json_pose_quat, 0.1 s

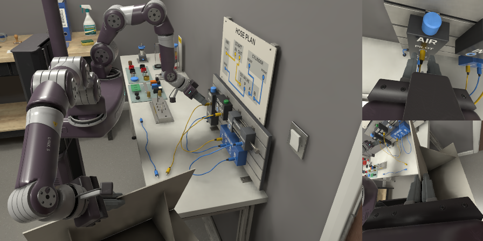R 225 -588 309, 49 61 -62, 36 -79 -49, 7. L 503 210 169, 72 15 -68, 21 -98 1, 27. Base. Camera 367 -1121 847, 2 86 -51, 100 -2 0
{"right": {"position": [0.225, -0.588, 0.309], "rotation": [0.308, -0.895, -0.098, -0.306], "gripper": 0.007}, "left": {"position": [0.503, 0.210, 0.169], "rotation": [0.037, -0.912, -0.097, -0.398], "gripper": 0.027}, "base": [0.000, 0.000, 0.000]}

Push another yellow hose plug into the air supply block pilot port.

{"right": {"position": [0.224, -0.588, 0.310], "rotation": [0.310, -0.895, -0.097, -0.306], "gripper": 0.000}, "left": {"position": [0.476, 0.197, 0.197], "rotation": [0.021, -0.915, -0.057, -0.399]}}
